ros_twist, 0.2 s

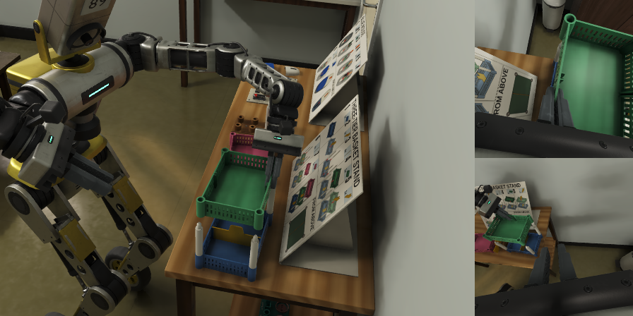R 456 -367 406, 64 43 -64, 56 -83 0, 15. L 599 11 195, 13 -53 -84, -97 -23 -1, 3. Base. Camera 909 -804 920, -35 72 -60, 88 47 4

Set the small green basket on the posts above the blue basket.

right_twist: {linear: {x: 0.000, y: 0.000, z: 0.000}, angular: {x: 0.00, y: 0.00, z: 0.00}}
right_gripper: {position: 0.015}
left_twist: {linear: {x: -0.002, y: -0.011, z: -0.061}, angular: {x: 0.00, y: 0.00, z: 0.00}}
left_gripper: {position: 0.000}
cmd_vel: {linear: {x: 0.000, y: 0.000}, angular: {z: 0.00}}
